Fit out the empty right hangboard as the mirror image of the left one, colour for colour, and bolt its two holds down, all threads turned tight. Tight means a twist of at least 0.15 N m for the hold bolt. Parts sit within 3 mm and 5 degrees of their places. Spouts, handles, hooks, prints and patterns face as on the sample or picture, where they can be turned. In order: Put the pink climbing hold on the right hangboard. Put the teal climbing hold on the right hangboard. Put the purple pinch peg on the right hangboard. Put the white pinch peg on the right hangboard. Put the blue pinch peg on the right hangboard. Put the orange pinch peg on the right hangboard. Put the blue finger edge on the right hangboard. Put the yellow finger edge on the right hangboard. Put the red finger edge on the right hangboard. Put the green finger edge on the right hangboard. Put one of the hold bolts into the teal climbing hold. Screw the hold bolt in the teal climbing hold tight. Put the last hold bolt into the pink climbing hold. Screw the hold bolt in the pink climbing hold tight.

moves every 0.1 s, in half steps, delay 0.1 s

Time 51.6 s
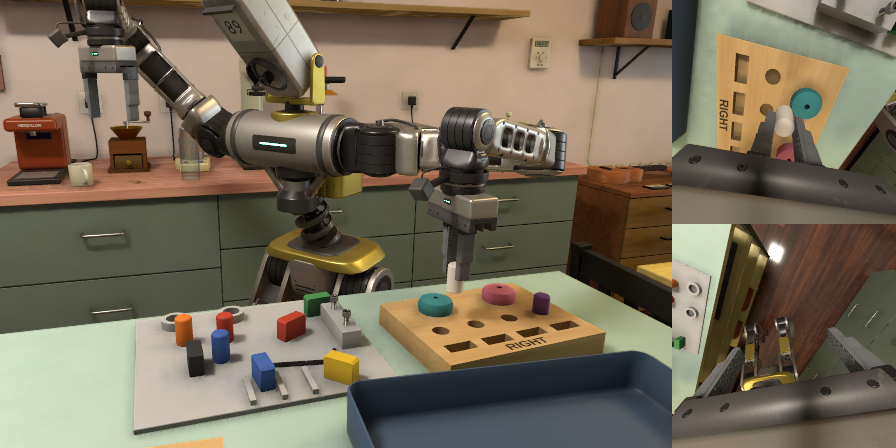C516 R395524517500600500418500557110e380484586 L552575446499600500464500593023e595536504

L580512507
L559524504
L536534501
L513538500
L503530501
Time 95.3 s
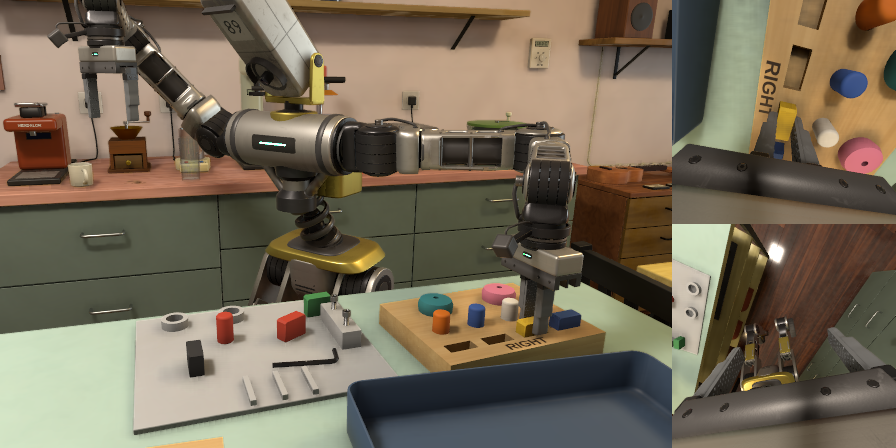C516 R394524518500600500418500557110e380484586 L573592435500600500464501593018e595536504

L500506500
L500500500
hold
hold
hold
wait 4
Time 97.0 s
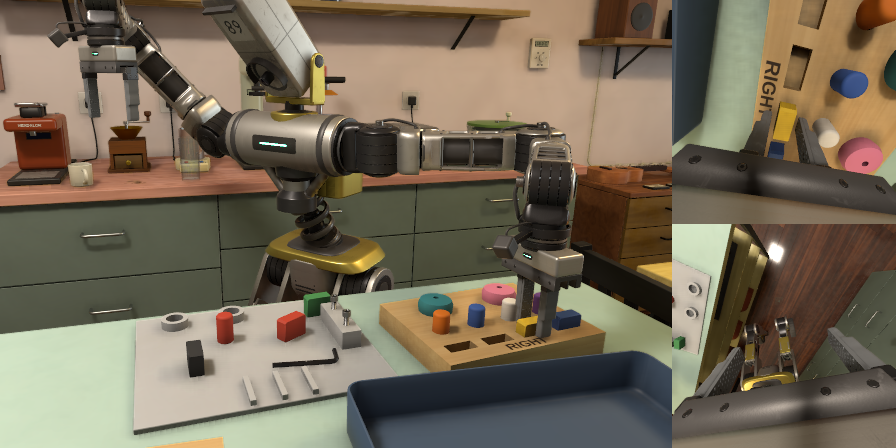C516 R395524517500600500418500557110e380484586 L573592435500600500464500593032e595536504

L496460500
L487458501
L471464504
L454474506500498500500
L434484506500494500500e494506478
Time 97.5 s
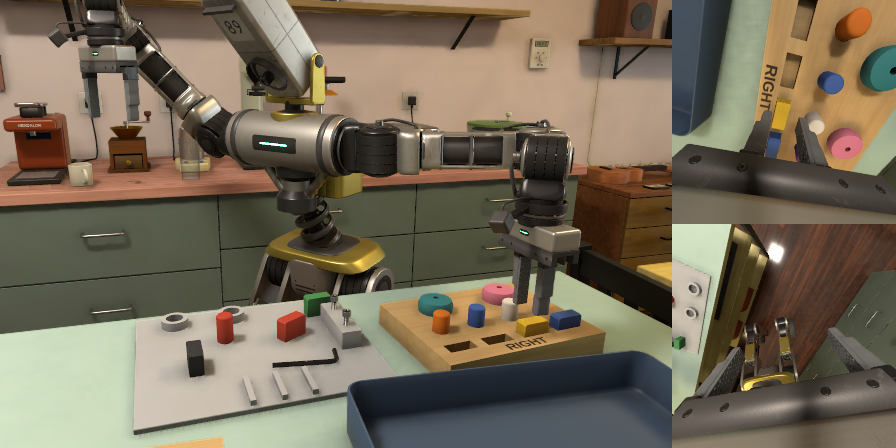C516 R395524517500600500418500557110e380484586 L570583436500600500464500593032e595535503

L417494505500490500500e491510467
L407500508500486500500
L400502508501482502500
L397504510501482502500
L397504510500482500500
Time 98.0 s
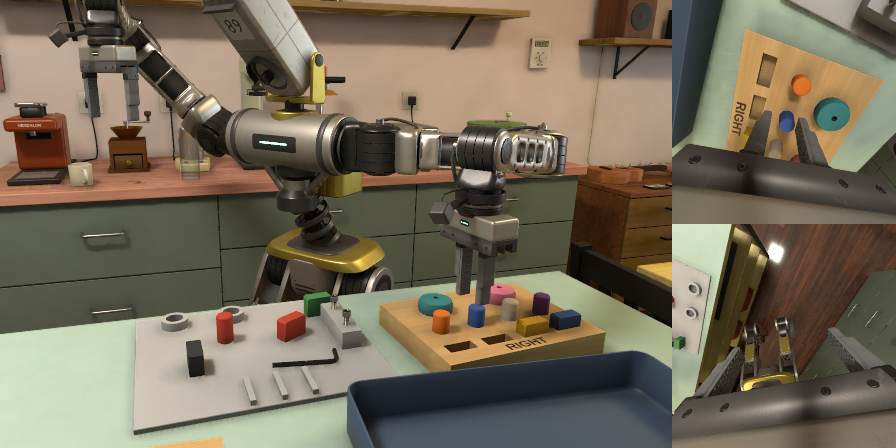C516 R395524517500600500418500557110e380484586 L545581438500600500453500588032e590536491

L397504510500482500500
L397504510501482502500
L397504510501480502500
L397502510500480500500
L397502510500482500500
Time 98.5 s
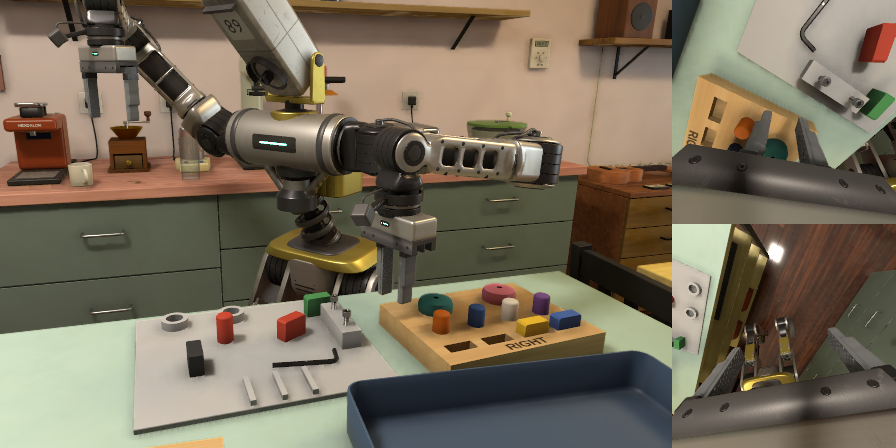C516 R395524517500600500418500557110e380484586 L519582441500600500440500580032e581537477

L397504510501482502500
L400504508501484502500
L405502509500486500500
L422502507500490500500
L443502504e452496472
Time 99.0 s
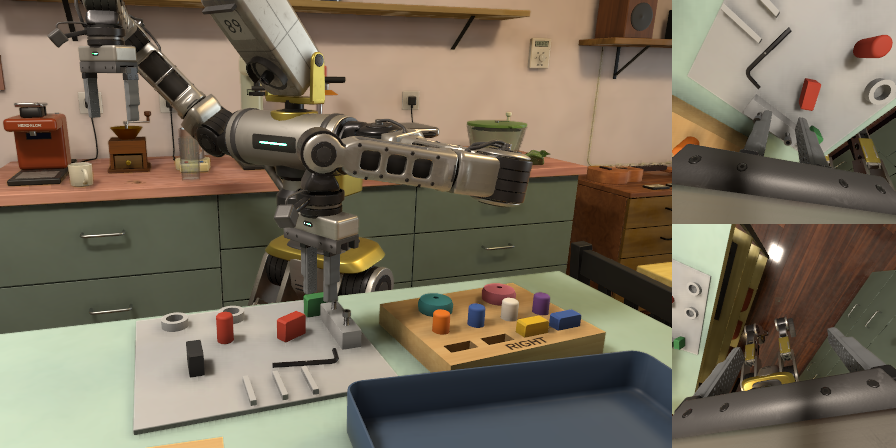C516 R395524517500600500418500557110e380484586 L492583444500600500428500570032e561540459

L466500502
hold
L498500501
hold
hold
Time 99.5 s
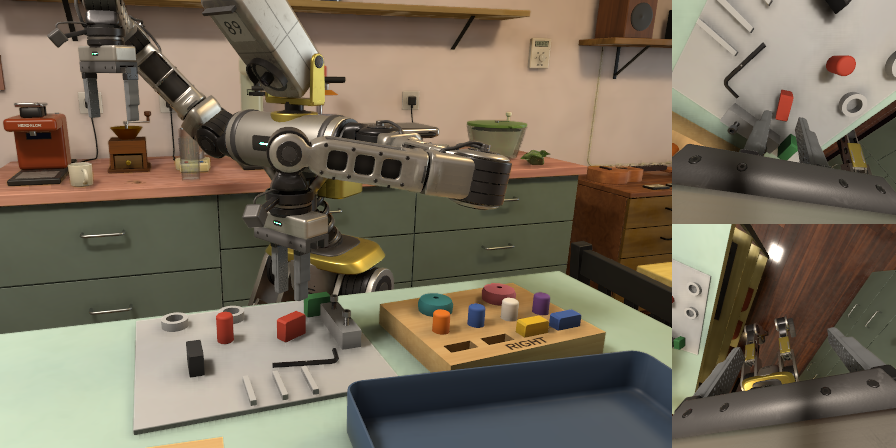C516 R395524517500600500418500557110e380485586 L483583445500600500427500568032e554539455

L500516500
L500534500
L500546500500498500500
L500546500
L502540499
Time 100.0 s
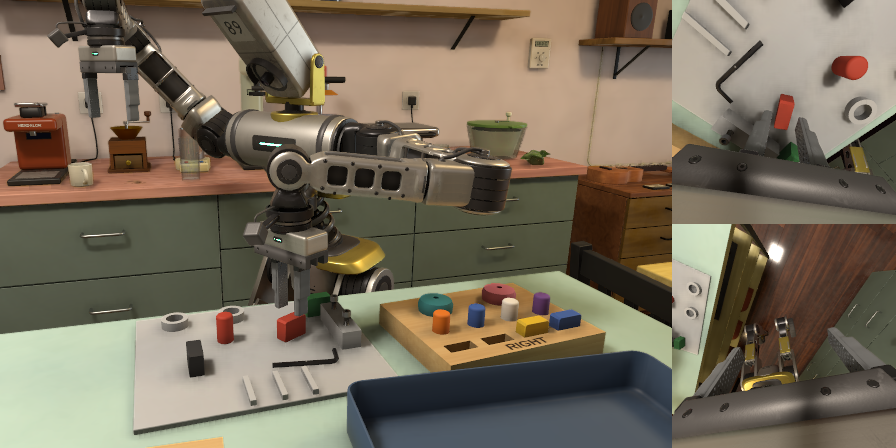C516 R395524517500600500418500557110e380485586 L483591445500600500426500568032e554542455

L502528499
L500514500
hold
hold
hold
L500500500500500500468
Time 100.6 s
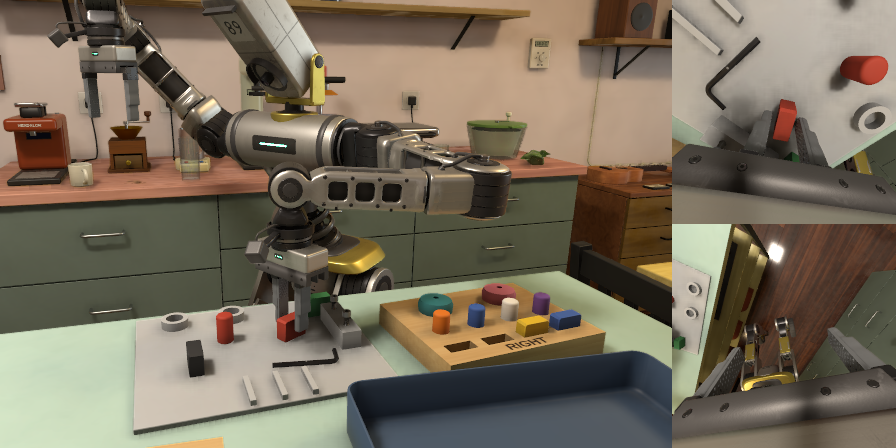C516 R395524517500600500418500557110e380485586 L483595445500600500426500568032e555543455

hold
hold
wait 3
L500490500
L500470500
L500450500
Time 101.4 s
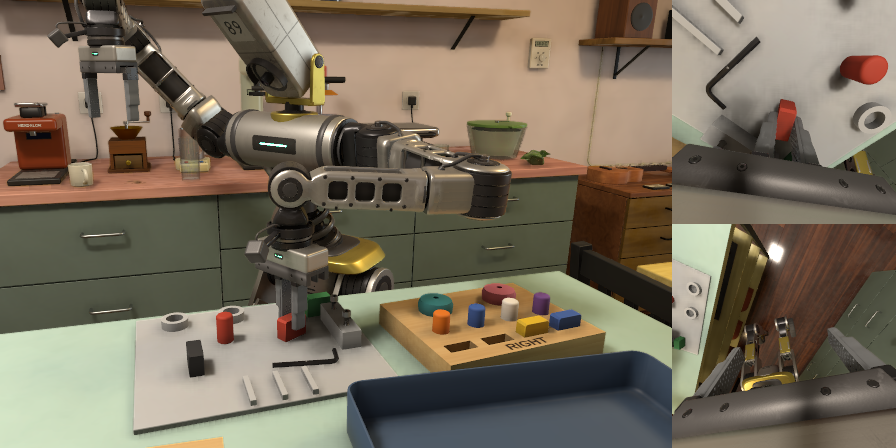C516 R395524517500600500418500557110e380485586 L483595445500600500426500568018e555543455

L502436499
L512436497500502500500
L524446495
L545464492500506500500
L565480488500510500500
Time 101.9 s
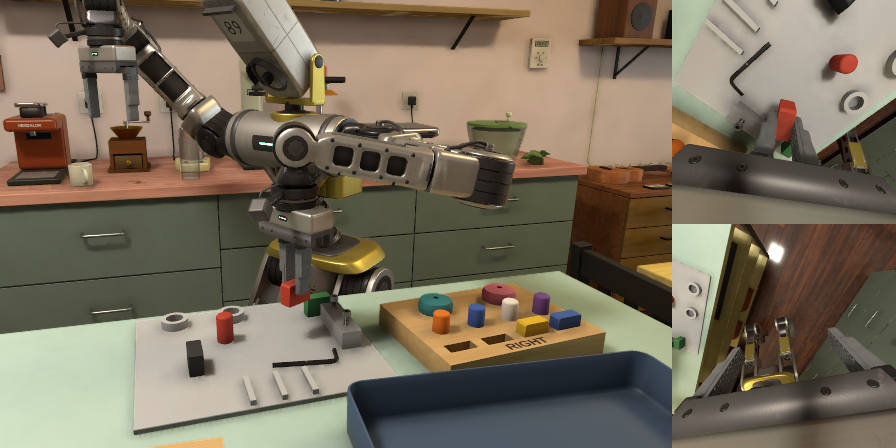C516 R395524517500600500418500557110e380485586 L487578444500600500427500569018e558538457

L583490484500514500500
L597498482500518500500
L605500480499520498500
L609500478499520498500
L609500478500520500500
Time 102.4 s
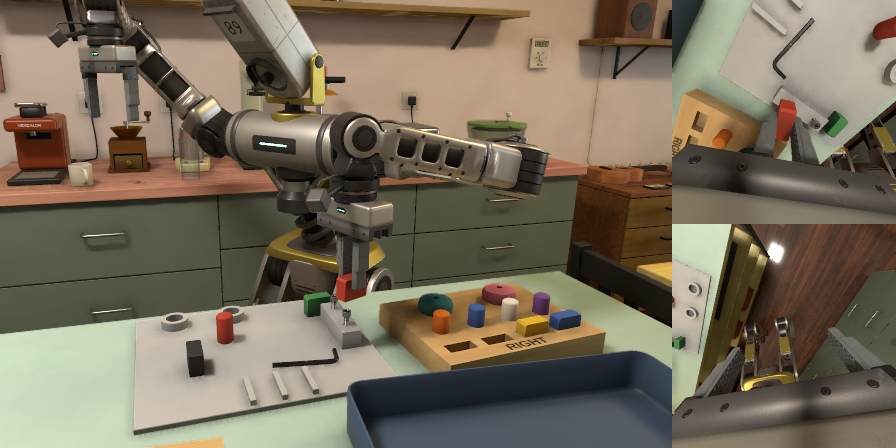C516 R395524517500600500418500557110e380485586 L509577439500600500437500578018e574538468

L608500481500522500500
L608500481499522498500
L607500479499520498500
L605500478500520500500e528498547
L599502481500520500500e520502539
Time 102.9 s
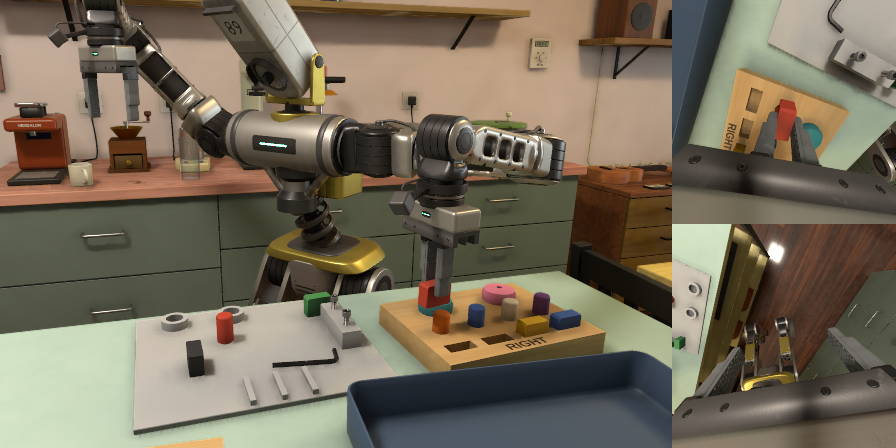C516 R395524517500600500418500557110e380485586 L539577434500600500453500588018e587536486

L583512484499516498500e514500531
L559524490e510500522
L535534495501504497500
L515538495500502500500
L504530498
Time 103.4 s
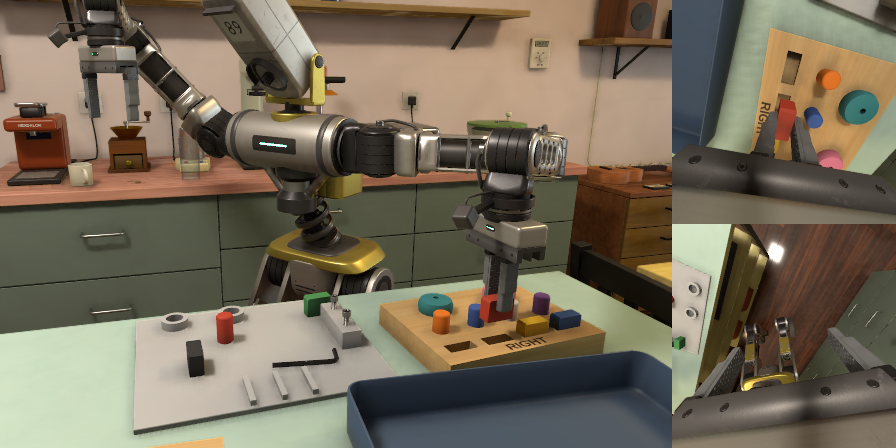C516 R395524517500600500418500557110e380485586 L558581430500600500464500593018e591536493

L500514500
hold
hold
L499506498
L497512499
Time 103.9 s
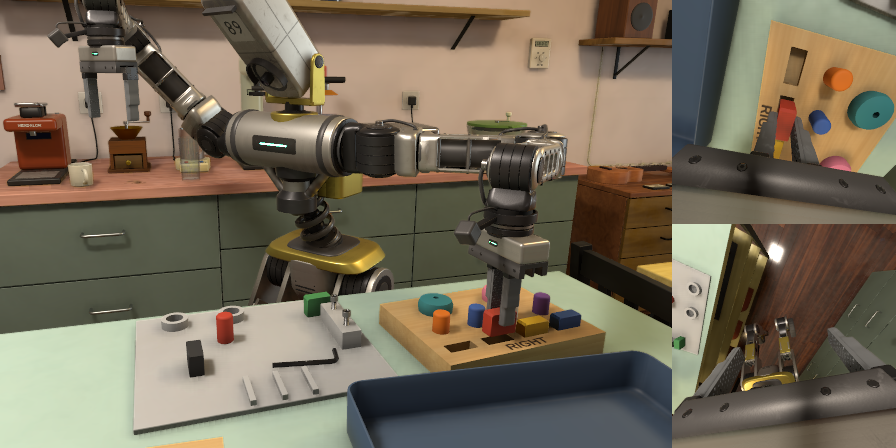C516 R395524517500600500418500557110e380485586 L559586430500600500464500593018e591536494

L497514499
L500512500
L500514500
L500518500
L500522500
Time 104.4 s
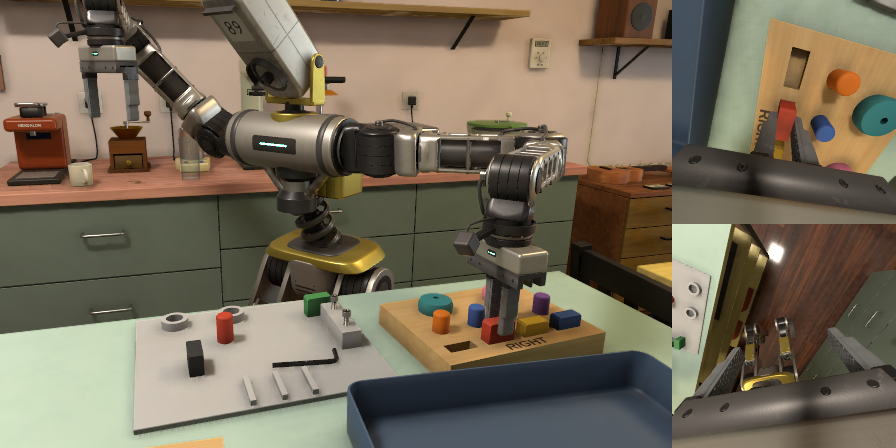C516 R395524517500600500418500557110e380485586 L558589429500600500464500593018e591536494

L500526500
L500522500
L500522500
L500524500
hold
L500518500
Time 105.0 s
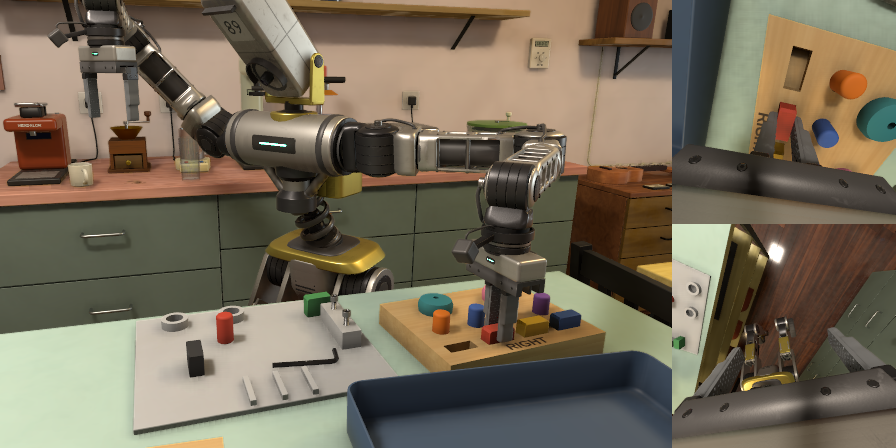C516 R394524518500600500418500557110e380484586 L558592429500600500464500593018e591536494

L500510500
L500504500
L500500500
L500498500
hold
hold
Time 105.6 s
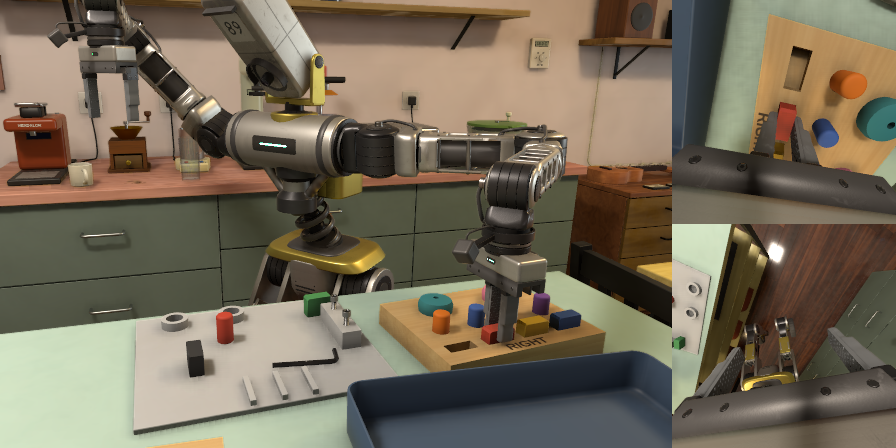C516 R395524517500600500418500557110e380485586 L558592429500600500464500593018e591536494

L500498500500500500514
hold
hold
hold
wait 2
L500490500
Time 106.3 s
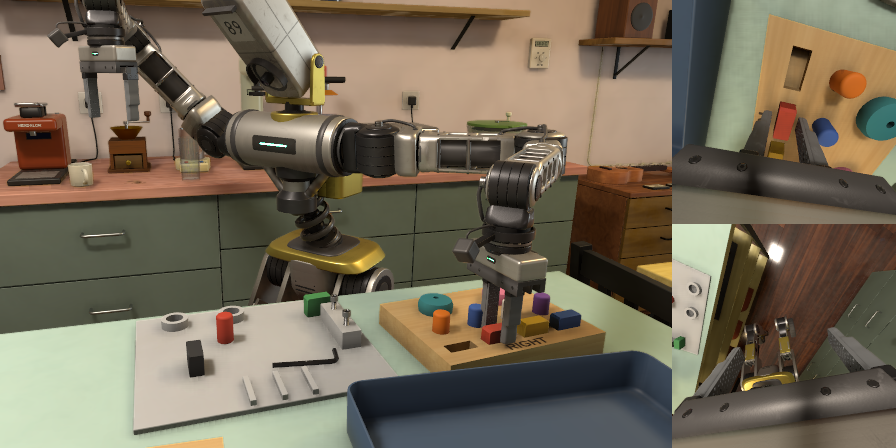C516 R395524517500600500418500557110e380485586 L558591429500600500464500593032e591536494

L500472500
L493458503
L482456508
L468464517500494500500e499510494
L453478526500482500500e497508495
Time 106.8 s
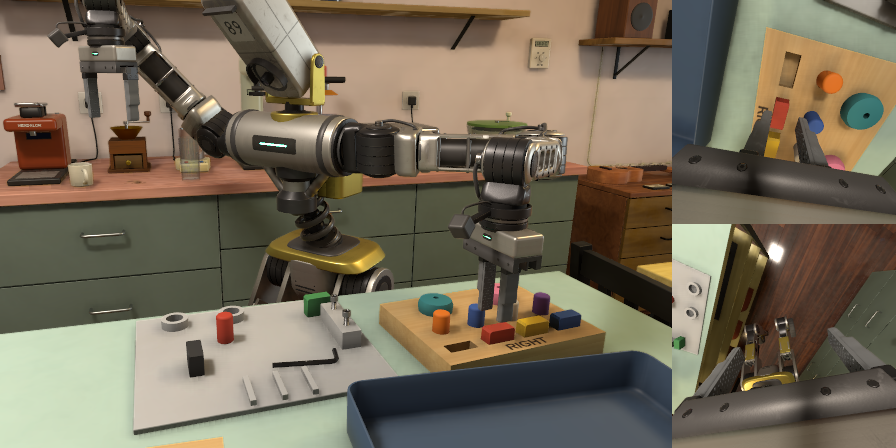C516 R395524517500600500418500557110e380484586 L555582431500600500462500593032e591536493

L447490529500472500500
L449498528500466500500
L452500524500462500500
L454502524503460501500
L454502525503462501500
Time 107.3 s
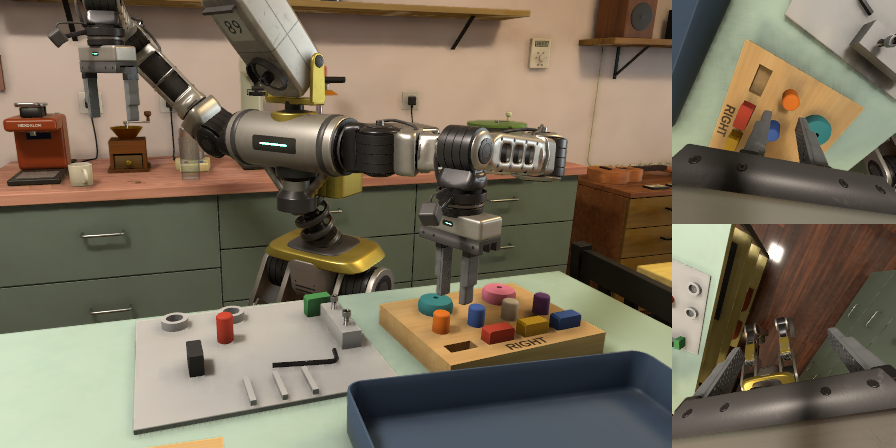C516 R395524517500600500418500557110e380484586 L541581439500600500435500576032e590536491

L454502525500462500500
L452502524500462500500
L452502524500462500500
L454502524500460500500
L454502525500460500500
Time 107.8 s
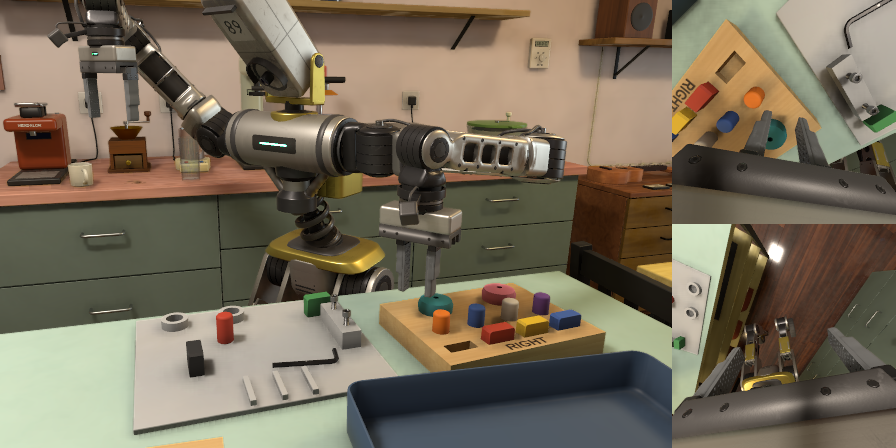C516 R395524517500600500418500557110e380484586 L530581445501600500414501552032e588536487

L454502525501462502500
L454502525501462502500
L454502524500462500500
L454502524500460500500
L454502524500460500500
